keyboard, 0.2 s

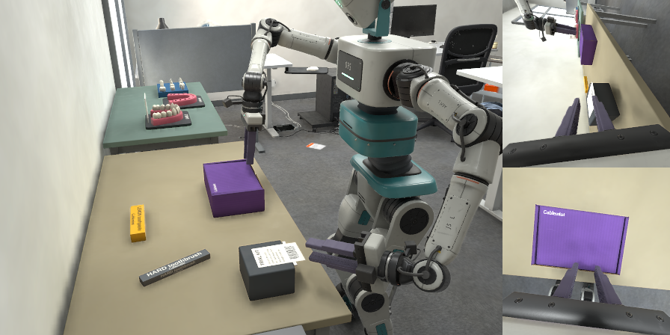R -25 556 1319, -9 100 -2, -19 0 98, 40. L 129 578 811, -80 16 58, 23 97 5, 30. Base. Camera 1482, -1 41 91, 100 3 0

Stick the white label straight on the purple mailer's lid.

R> r3 L> a12 f15 w9
